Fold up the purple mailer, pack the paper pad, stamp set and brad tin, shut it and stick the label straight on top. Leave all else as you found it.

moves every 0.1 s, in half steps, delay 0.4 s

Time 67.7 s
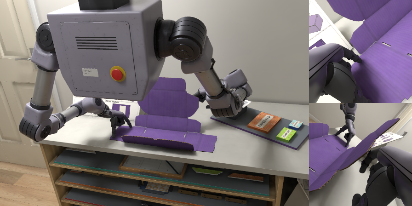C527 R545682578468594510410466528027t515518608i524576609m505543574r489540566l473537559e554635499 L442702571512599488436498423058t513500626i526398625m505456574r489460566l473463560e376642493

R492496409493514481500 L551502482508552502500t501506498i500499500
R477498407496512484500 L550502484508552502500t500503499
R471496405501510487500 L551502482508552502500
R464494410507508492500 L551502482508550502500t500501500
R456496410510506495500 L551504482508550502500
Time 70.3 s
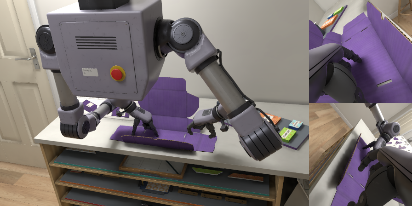C527 R531685515495594534407483534047t515504623i524590624m505543574r489540566l473537559e558623418 L471705562500600498401501516074t516514622i526394624m505456574r489460566l473463560e410650501

R516526547487496506500t500499500 Lt496493502i500501500
R517506560480496506500
R513502559473494507500 Lt496492502
R503504556467494508500
R500504554465494507500i500500501
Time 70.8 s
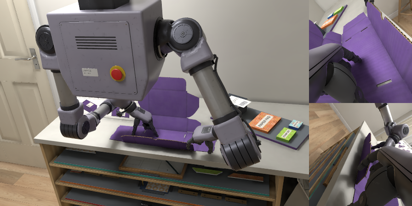C527 R531699518490593535407479531050t515502625i525591625m505543574r489540566l473537559e547633424 L471705562500600498401500515073t516513623i526395624m505456574r489460566l473463560e410650501

R490504548466494503500 L496526500502500501500
R480506549465496500500 Lt497490503
R467506546464496497500
R461506537464496497500
R453504527466498498500i500501499
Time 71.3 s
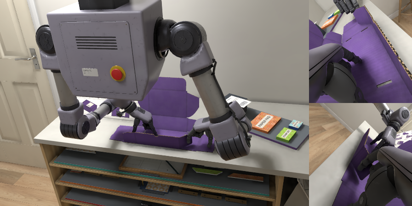C527 R531700531484598508407482531050t515502624i524591626m505543574r489540566l473537559e546643449 L471705562501600498401501515073t515514622i526396625m505456574r489460566l473463560e410650501

R448504513471498498500 Lt496489503
R442506495475498499500
R443506479480500502500
R455504475486500501500i500503500
R481502486493500500500
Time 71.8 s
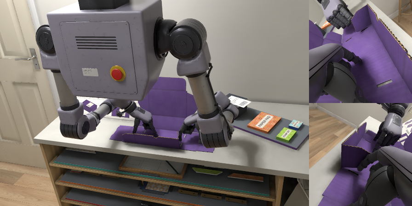C527 R520702539486596477405494532050t515502624i524589626m505543574r489540566l473537559e536648469 L471705562501600498401501515072t515513622i526396625m505456574r489460566l473463560e410650501

R512498503503500499500 Lt496489503
R549494520513500498500
R566494522522500499500
R567496506528502501500
R560494483527502502500i500499500 Lt496488503
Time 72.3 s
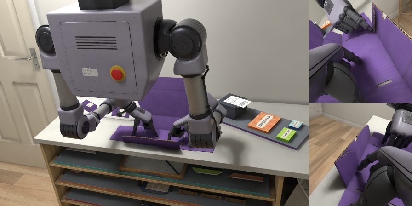C527 R512703535486594468405497532051t515502624i525592626m505543574r489540566l473537559e530649470 L471705562500600498401501515072t515513623i526395624m505456574r489460566l473463560e410650501

R560492464524502507500
R556488466520504505500
R550486484523506497500
R546484498524508491500
R545484504525508490500 Lt496488502
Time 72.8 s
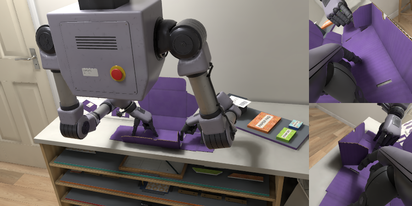C527 R528701536483598489406487532051t515502624i525592626m505543574r489540566l473537559e543646461 L471705562500600498401501515072t515513623i526395624m505456574r489460566l473463560e410650501

R536488503520506491500
R518494501510504495500 Lt496487502
Li500499499
Lt496486503i500499499
Li500499499
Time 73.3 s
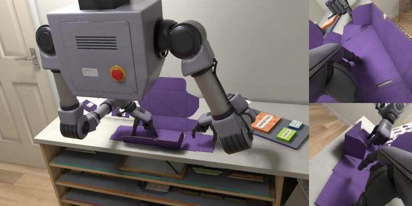C527 R540697535488599510407485535050t515502624i525591626m505543574r489540566l473537559e552641450 L471705562500600498401501515073t515514622i526395625m505456574r489460566l473463560e410650501

Lt496487503i500499499
hold
hold
Li500498499
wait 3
Li500497498
hold
hold
R509502505504514500500 Lt496487503
R514502511509526501500
R517504510511532502500 Li500497498
R516502512511534502500 Lt496488502
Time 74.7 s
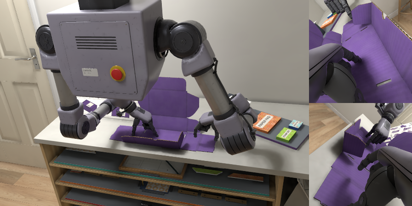C527 R541697535489599512407486535050t515502624i525591626m505543574r489540566l473537559e552641449 L471705562500600499401500515072t515512623i526394624m505456574r489460566l473463560e410650501

R518502516511534502500 Lt496489502
R519504523511532502500
R525504536511532502500 Lt496490502
R528502550511530502500 Lt496490502
R528500566506518501500 Lt496491502
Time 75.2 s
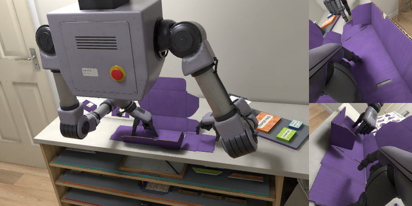C527 R544697539492597523421480558050t515502624i525591626m505543574r489540566l473537559e552639443 L471705562499600499401500515072t515512623i526393624m505456574r489460566l473463560e410650501

R520502575503506502500
R495506562507500504500 Li500496498
R468514537509498508500
R461514499506490509500 Lt495491502
R464512471502480504500i501514500
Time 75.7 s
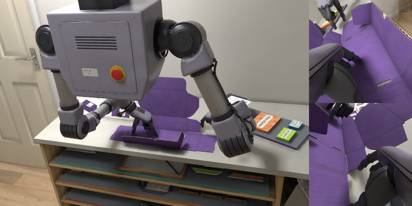C527 R550698554495595530434474570050t515502624i525591626m505543574r489540566l473537559e550642451 L471705562500600499401500515073t515513623i526394624m505456574r489460566l473463560e410650501

R458514453498470496500i502521500 Li501493497
R450518451496468488500i502525499
R450508467500470481500i503528498 Li501492496
R446508474503472476500i503533497 Li501492496
R446506486505474473500i503528495 Lt495490502
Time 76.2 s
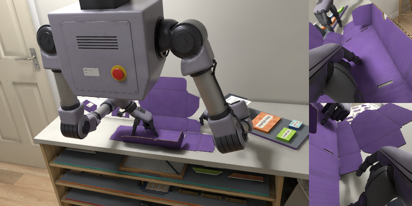C527 R545699555488593534428468562042t515502624i523574626m505543574r489540566l473537559e547644453 L471705562501600498401501515074t515515622i526396625m505456574r489460566l473463560e409650501

R455498494507476469500 Li501492496
R458494500512480472500i500503498 L499526495
R455496508516486474500i500498500
R455500520518492478500i499494502 Lt494493501
R456504530519494481500i499491502
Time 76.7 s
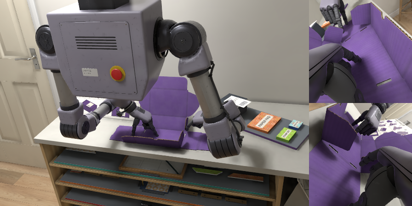C527 R533700550500593536410484541058t515502624i526606623m505543574r489540566l473537559e541645449 L471705562500600499401500514073t516513622i526393624m505456574r489460566l473463560e410650501

R464508544516496486500i499489503 Lt494494501i501494497
R476510551511500490500i499491502 Lt494494500
R492510537 Li501495497
R503508507
R521498469493500503500 Lt494494501
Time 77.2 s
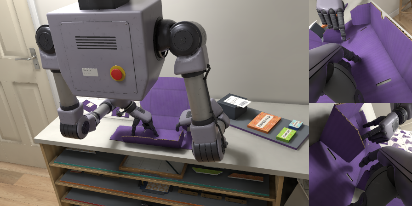C527 R522699556512585551405495532053t515502624i525597625m505544575r489540566l473537559e527648450 L471705562499600499401500514073t515512623i526393624m505456574r489460566l473463560e410650501

R535490442488500509500 Li500496497
R546492444482502515500
R552498461480504521500
R562502484485500521500
R566500491489494519500
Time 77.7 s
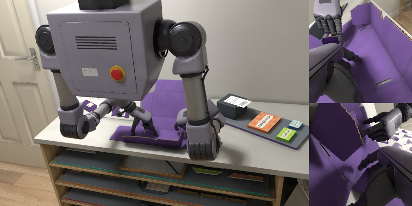C527 R524699555512586549405495532051t515502624i525592626m505543574r489540566l473537559e529648450 L471705562500600499401500514074t515514622i526393624m505456574r489460566l473463560e410650501

R543484484482498515500
R511466467470506510500 Lt495493501
R485444463466514505500
R474426473467518504500
R453420492473522502500
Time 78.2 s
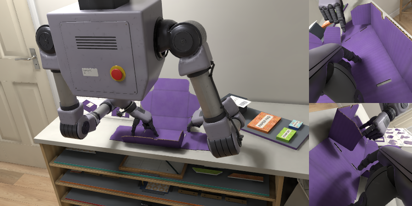C527 R537698549497593535407484533051t515502624i525592626m505543574r489540566l473537559e545644451 L471705562500600499401500514074t515514622i526393624m505456574r489460566l473463560e410650501

R429430508478526501500
R409458522483528501500
R404486531485526502500
R398504536486524503500
R405516533489522503500 Li501496498
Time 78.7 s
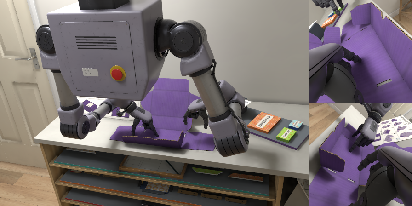C527 R526680543498599511415493553051t515502624i525592626m505543574r489540566l473537559e544644451 L471705562500600499401500514074t515513622i526393624m505456574r489460566l473463560e410650501

R424548524492518502500
R450580516496512500500
R477600507498506499500
R493604500
R505580496
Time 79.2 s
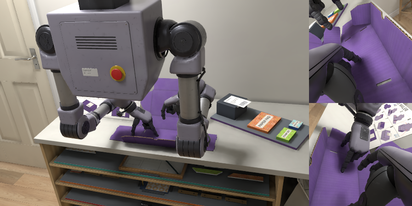C527 R501683552497600500429498570051t515502624i525592626m505543574r489540566l473537559e512650460 L471705562499600499401500514073t515513622i526393624m505456574r489460566l473463560e410650501

R507548497
R504530498 Lt495494501
R503532495
R506534490 Li500496498
Rt498505501
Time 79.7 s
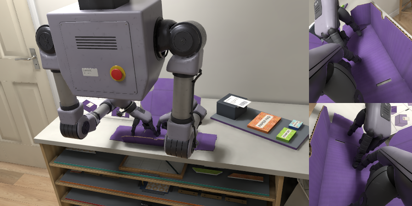C527 R498704553497600499431499572052t516501624i525592626m505543574r489540566l473537559e508649460 L471705562500600499401500514074t515513622i526393624m505456574r489460566l473463560e410650501

Rt498506501
Rt497506501
Rt497507501
hold
Rt496508501
hold
Rt496509501
hold
Rt496510501
Rt495510501
Rt495511501
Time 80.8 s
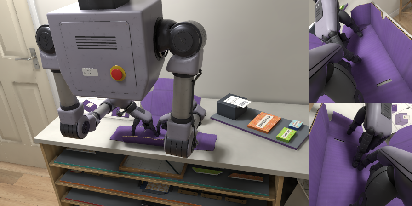C527 R498704553497600498431500573053t516499624i525592626m505543574r489540566l473537559e507649461 L471705562500600499401500514074t515514622i526393624m505456574r489460566l473463560e410650501

Ri500499500 Lt494493501
Rt497507500i500498500
Rt499508501i500493501m500500499r500500499l500500499
Rt499512501i499489501m500500497r500500497l500500497
Rt499511501i499492501
Rt499510501i500493501m500500497r500500497l500500497
Rm500500497r500500497
Rm500500497r500500497l500501498
Rt499512501i500492500m500500497r500501497l500501498
Rt499514501i499490500m500500497l500501498
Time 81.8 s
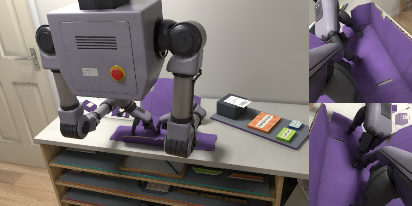C527 R498704554497600498431499572054t516498624i525591626m505543572r489540563l473538557e507649461 L471705562500600499401500514074t515513622i526393624m505456574r489460566l473463560e410650501

Rm500500497r500501498l500501498
Rt499512501i499491501m500500497r500501498l500501498 Lt494494501
Rt499510501i500494501m500501498
Rt499508501i500495501m500501500
Rt499509501m500500502r500500501l500500501
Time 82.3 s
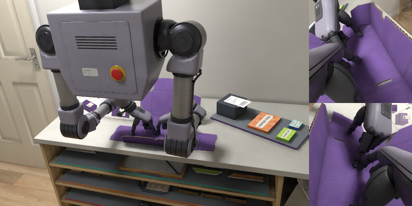C527 R498704554497600498431499572054t516498624i525591625m505544566r488541559l473539553e507649461 L471705562500600499401500514074t515513622i526393624m505456574r489460566l473463560e410650501

Rt499510501i500493501 Lt494493501
Rt499512501i500492500m500500501
Rt499514501i499490500m500501498r500500499l500500499
Rr500501498
Rt499513501i499491501m500500498l500501499 Li500497498
Rt499510501i500493501
Rt499509501i500495501m500500501r500499501l500500501
Rt499508501m500500502r500499502l500499502
Rt499509501m500500503r500499502
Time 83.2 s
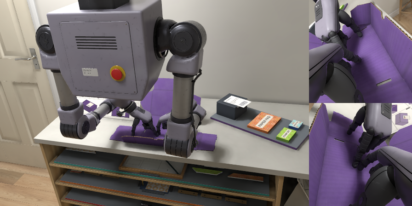C527 R498704554497600498431499572054t517498624i525591625m505545564r488543557l472540552e507649461 L471705562499600499401500514073t515513622i526393624m505456574r489460566l473463560e410650501

Rt499511501i500493500m500500501
Rt499512501i500492500m500500499l500500499
Rt499513501i500491501m500500498r500501499
Rt499511501i500493501
Rt499509501i500494501
Rt499510501m500500501r500500501l500500501
hold
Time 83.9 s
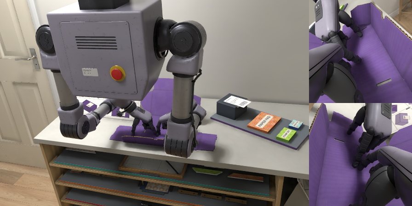C527 R498704554497600498431499572054t517498624i525591626m505545565r488542558l472539552e507649461 L471705562500600499401500514073t515513622i526393624m505456574r489460566l473463560e410650501

Ri500493501
hold
Rt499511501r500500499l500500499
Rt499514501i499490500m500500499
Rt499516501i499488500m500500498r500500498
Rl500501499
Rt499515501i499489501
Rt499513501i499491501l500501499
Rt499512501i500492501
Ri500491500
Rt499515501i499489500
hold
Rt499514501i499490501m500501499r500501499
Rt499511501i500492501
Rt499510501i500494501m500500501r500500501l500499501
Rm500499502r500499502
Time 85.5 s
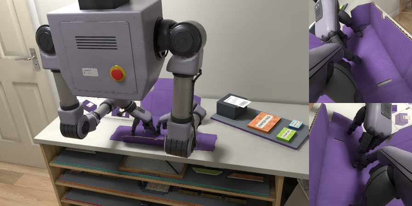C527 R498704554497600499431499572055t517498624i524591626m505545563r488543556l472540551e507649461 L471705562500600499401500514074t515513622i526393624m505456574r489460566l473463560e410650501

Rt499511501i500492500
Rt499513501i500491500
Ri499490500m500500499r500500499l500500499
Rt499512501i500492501
Rt499510501i500494501
Rt499508501i500495501m500500502r500500501l500500502
Ri500496501m500500503r500499503l500499503
Rm500500503
Rt499510501i500494501
Rt499513501i500491500m500500499
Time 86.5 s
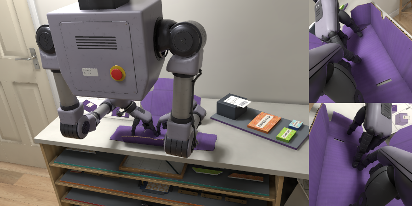C527 R498704554497600498431499572054t517498624i525591626m505544564r488542557l472540552e508649461 L471705562500600499401500514074t515513622i526393624m505456574r489460566l473463560e410650501

Rt499516501i499488500m500500498r500501498l500501498
Rt499517501i499487500m500500497
Rt499515501i499489501r500501498l500501498
Rt499513501i500491501r500501498
Rt499512501i500492501
hold
Rt499514501i499490500
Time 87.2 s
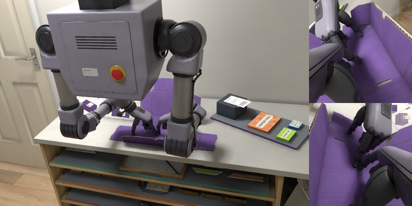C527 R498704554497600498431499572054t517498624i524591626m505544564r488542558l472540552e508649461 L471705562500600499401500514074t515513622i526393624m505456574r489460566l473463560e410650501

Rt499515501i499489500m500501499l500500499
Li500497498
Rt499513501i499491501
Rt499511501i500493501
Rt499510501i500494501m500499501r500499501l500500501
Rm500499502
Rt499512501i500491500
Rt499514501i499490500m500501500
Rr500501499
Rt499512501i500492501m500500499
Rt499509501i500494501r500500501
Rt499508501i500496501m500499501r500499502l500500501
Rm500499503r500499503l500499502
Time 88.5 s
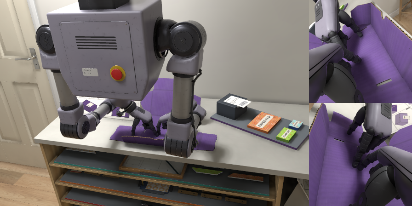C527 R498704554497600498431499572055t517498624i525591626m505545564r488543556l472540552e507649461 L471705562500600499401500514074t515513622i526393624m505456574r489460566l473463560e410650501

Rt499510501i500494501
Rt499512501i500492500m500500501
Rt499514501i499490500m500501499r500500498l500501499
Rt499515501i499489500m500501498l500501498
Rt499513501i500491501m500501497r500501498
Rt499510501i500493501m500500498
Rt499509501i500495501m500499501
Rr500499502l500499501
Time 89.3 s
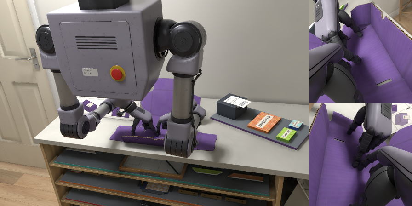C527 R498704554497600498431499572054t517498624i525591625m505545565r488542558l472540552e507649461 L471705562500600499401500514074t515513622i526393624m505456574r489460566l473463560e410650501

Ri500494501m500500502l500499502
Rt499512501i500492500l500500501
Rt499513501i500491500m500500499r500500499
Rt499515501i499489500m500500498r500501498l500501499
Rt499513501i500491501l500501498
Rt499511501i500493501l500500499
Rt499509501i500495501m500500501r500500501
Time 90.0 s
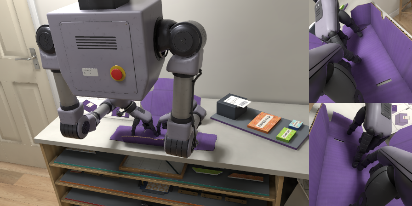C527 R498704554497600498431499572054t517498624i525591625m505544565r488542558l472539553e507649461 L471705562500600499401500514074t515513622i526393624m505456574r489460566l473463560e410650501

Rt499508501m500500502r500499502l500499502
Rt499509501m500500503
Rt499510501i500494501
Rt499512501i500492500m500499500
Rt499513501i500491500m500500498r500500499l500500499
Rt499514501i499490500r500501498
Rt499512501i500491501m500501498l500501498
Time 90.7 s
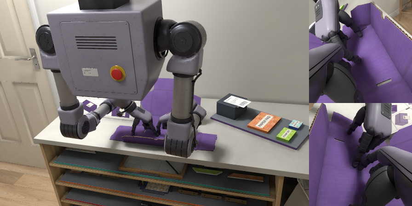C527 R498704554497600499431499572054t517498624i524591626m505544566r488542559l472539553e508649461 L471705562500600499401500514074t515513622i526393624m505456574r489460566l473463560e410650501

Rt499510501i500494501l500501499
Rt499508501i500495501m500500501r500499501l500500501
Ri500496501m500499503r500499502l500499502
Ri500495501r500499503l500499502
Rt499511501i500493500
Rt499514501i499490500m500500499r500500499
Rt499516501i499488500m500501498r500501498l500501498
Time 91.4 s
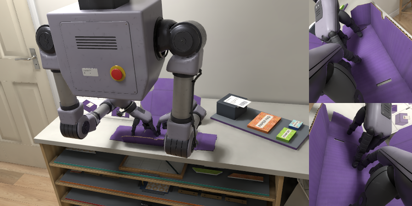C527 R498704554497600499431499572054t517498624i524591626m505544565r488542558l472539553e508649461 L471705562500600499401500514074t515513622i526393624m505456574r489460566l473463560e410650501

Rt499513501i499490501m500501497r500501497
Rt499511501i500493501
Rt499509501i500495501m500499500r500499500
Rm500499502r500499502l500499501
Rt499510501i500493501
Rt499512501i500491500r500501500
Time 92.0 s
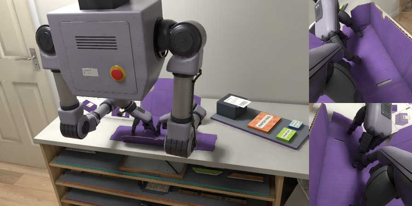C527 R498704554497600498431499572054t517498624i524591626m505545564r488542557l472540552e508649461 L471705562500600499401500514074t515513622i526393624m505456574r489460566l473463560e410650501

Rt499514501i499490500m500501499r500501499l500501499
Rt499515501i499489500m500501498r500501498
Rt499513501i500491501m500501498
Rt499511501i500493501
Rt499509501i500495501m500500501r500500501
Rm500499502r500499502l500499501
Rt499510501i500493501m500499502
Rt499511501
Rt499513501i500491500m500500499r500500499
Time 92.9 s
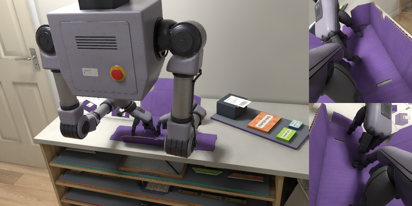C527 R498704554497600499431499572054t517498624i524591626m505544565r488542558l472539552e508649461 L471705562500600499401500514074t515513622i526393624m505456574r489460566l473463560e410650501

Rt499515501i499489500m500501498r500501498l500501499
Rt499517501i499487500
Rt499515501i499489501l500501499
Rt499513501i500491501m500500499
Rt499511501i500493501
Rm500500501
Rt499513501i500491500m500500501
Rt499514501i499490500m500500499
R505524491500498500500t499515501i499489500m500500499
R508506495500496500500t499513501i500491501
R507474500502494501500t498510501i499493501
R507434500t499504500i500498500m500500502r500500501l500499501
R510406499t500493499i501507499m500499508r500498507l501498506
R517404492501496498500m500499508 Lt495493501
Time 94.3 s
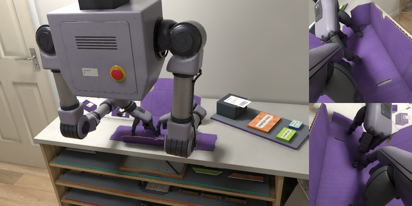C527 R498704554498600498430500572048t516503625i524588626m505545563r488543556l472540551e508649461 L471705562500600499401500514074t515513622i526393624m505456574r489460566l473463560e410650501

R524426491503494499500m500500506r500499506l500499505 Li500497498
R518468494m500500505r500499504l500499503
Li500498498
hold
R501500498 L501500498500500500500
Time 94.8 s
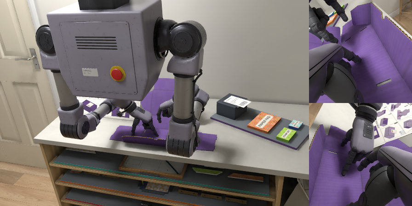C527 R501683553498600500427498569050t515502624i524590625m505544571r489541563l473538557e511650462 L471705562500600499401500514073t515513622i526393624m505456574r489460566l473463560e410650501

hold
Lt499497500
L500504500t503501501i500498499
Lt504502501
Lt505502501
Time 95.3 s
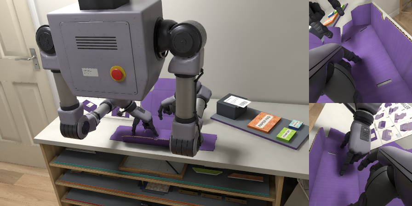C527 R502682553497600500427498568050t515502624i524591625m505544575r489540566l473537559e512650462 L471704562499600499401499514068t511508623i526394624m505456574r489460566l473463560e410650501

Lt504503499
Lt504503498
L497508498
R498504499 L495520497500500500500t502501500
R508502495500498500500 L493530496t501502500i500496498
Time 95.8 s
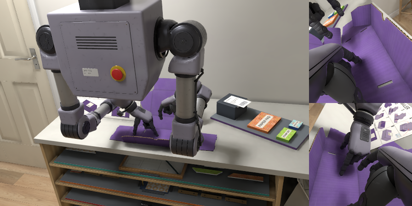C527 R502682553497600500427498568050t515502624i524591625m505544575r489540566l473537559e512650462 L471704562500600499401500515069t514510624i526396625m505456574r489460566l473463560e410650501

R543494484503490499500 L493528496
R578488472507480500500 L493528496499500502500i500496498
R594490468510476499500 Lt500499501
R599496469510476499500 L491528495t499497501i500495497
R599504472510476499500 Lt499497501
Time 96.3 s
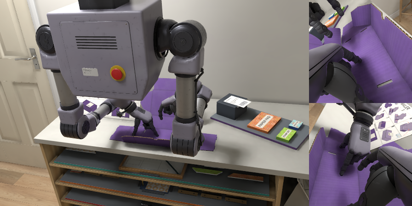C527 R505681552498600501425498566050t515502624i524591625m505544575r489540566l473537559e517650461 L471705562501600499401501515073t517514622i526394624m505456574r489460566l473463560e410650501

R598514478513476498500 Lt499496501i501495497
R592534488515478498500 Lt498495501
R581554502516482496500 Lt498495502i501495497
R562570517516486496500 Lt498494502
R545568525515492495500 Lt498494502
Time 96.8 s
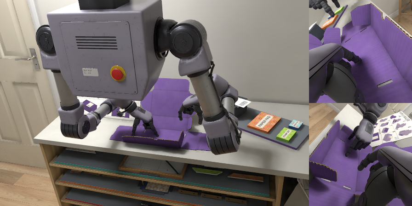C527 R531681546497599510412492548050t515502624i524591625m505544575r489540566l473537559e547644454 L471705562501600499401501515075t517515622i526394624m505456574r489460566l473463560e410650501

R523544516509496496500 Li501495497
Lt497494502
hold
Lt497494502
hold
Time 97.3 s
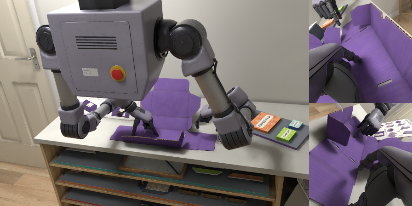C527 R546695550497597523407489536050t515502624i524591625m505544575r489540566l473537559e552642458 L471705562500600499401500515074t516514623i526393624m505456574r489460566l473463560e410650501

Lt497493502
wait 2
R500512516 Lt497493502
R498524534 Lt496493502
R482522538500498500500
R463512527501494498500
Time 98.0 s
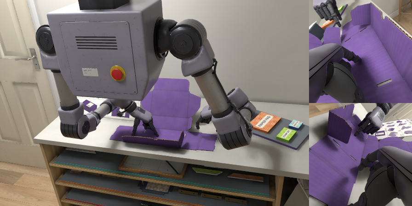C527 R546695550498597523407489536050t515502624i524591625m505544575r489540566l473537559e552642458 L471705562500600499401500515074t516513623i526393624m505456574r489460566l473463560e410650501

R445498513503492495500 Lt496492502
R438488502506492494500
R439490500507494492500
R446496504506498490500
R452502513506500487500
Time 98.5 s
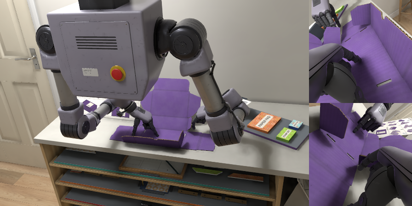C527 R538699557498597524406490533050t515502624i524591625m505544575r489540566l473537559e545645466 L471705562500600499401500515073t515513623i526393624m505456574r489460566l473463560e410650501

R459512522505502484500i500502500
R469522528505500484500 Lt497491502
R480526525505500489500i500503500
R493518515504500493500i500503500
R502506501501500498500
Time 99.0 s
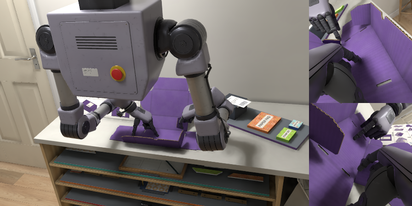C527 R525699560508595530405499531050t515502624i524589625m505544575r489540566l473537559e532649465 L471705562500600499401500515074t515513623i526393624m505456574r489460566l473463560e410650501

R518490483495500509500
R535476465490500520500i501505500 Li500496498
R552476464490500520500 Lt496491502
R558490474492502516500 Li500497498
R560504483494504510500i500498500 Li500497498
